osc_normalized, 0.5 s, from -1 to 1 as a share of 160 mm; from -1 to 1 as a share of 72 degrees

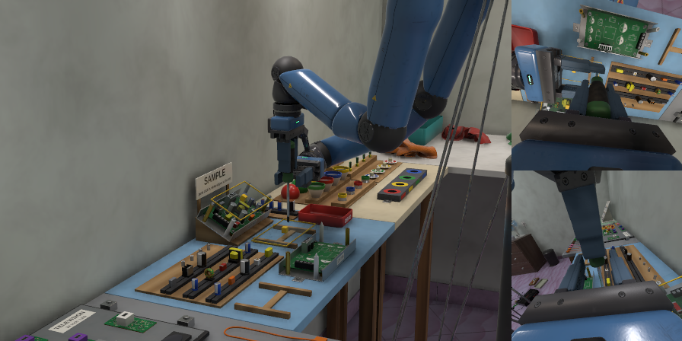R 442 58 181, -10 99 -5, 100 10 -1, 45. L 444 61 215, 0 0 -100, -9 100 0, 30. Base. Camera -392 1637 650, 49 -84 -24, -86 -50 -1

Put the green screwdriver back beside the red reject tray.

[0.002, 0.002, 0.002, 0.000, 0.000, 0.000, 0.86, 0.000, 0.000, 0.000, 0.000, 0.000, 0.000, 1.00, 0.000, 0.000, 0.000]
